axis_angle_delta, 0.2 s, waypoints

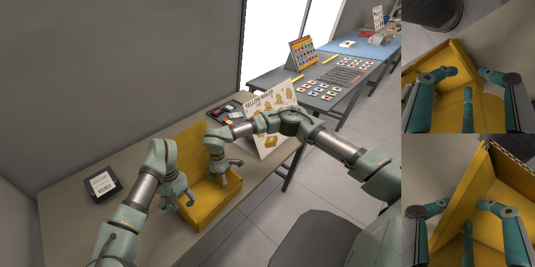R 544 -82 34, -8 -8 -99, -4 100 -8, 56, tips 0 -44 147, 26 15 147, -29 18 147. L 533 141 130, -5 -5 -100, -1 100 -5, 45, tips 0 31 147, 27 -15 147, -26 -15 146. Base. Camera 215 281 703, 60 -49 -64, -67 -74 -6

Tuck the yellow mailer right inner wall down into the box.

right position: 0.0 -0.5 0.2; rotation: 1.00 0.02 0.00 3.2; gripper: 4.7; thumb: 0.0 0.0 0.0; index: -0.4 -0.2 0.0; middle: 0.7 -0.5 0.0
left position: 0.0 0.0 0.0; gripper: 4.5; thumb: 0.0 -0.1 0.0; index: 0.0 0.0 0.0; middle: 0.0 0.0 0.0
